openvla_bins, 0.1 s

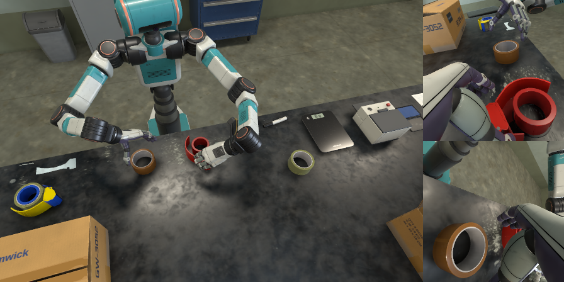R -282 41 990, 30 76 58, 47 -65 60, 93, tips 15 -21 117, 21 113 113, 4 115 117, -12 118 112, -28 111 92. L -20 50 1006, -24 15 96, 88 -38 28, 81, tips 15 1 122, 21 -95 122, 4 -96 123, -13 -96 120, -28 -95 102. Camera 946, 2 -56 -83

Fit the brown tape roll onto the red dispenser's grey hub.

128 129 129 128 128 128 255 128 128 128 128 128 128 128 128 128 128 127 129 128 128 128 128 129 129 128 128 128 221 128 128 128 128 128 128 128 128 128 128 128 128 128 128 128
